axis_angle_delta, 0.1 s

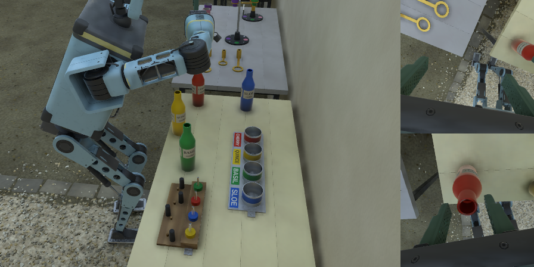R 421 83 207, 0 0 -100, 0 -100 0, 50. L 421 327 379, 0 0 -100, 0 -100 0, 110. Base. Camera 347 -1322 945, 5 78 -63, 100 -6 1

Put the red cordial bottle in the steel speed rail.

right position: 0.0 0.0 -1.6; rotation: -0.65 -0.76 -0.02 0.1
left position: 0.0 0.0 0.0
base: 0.0 0.0 0.0
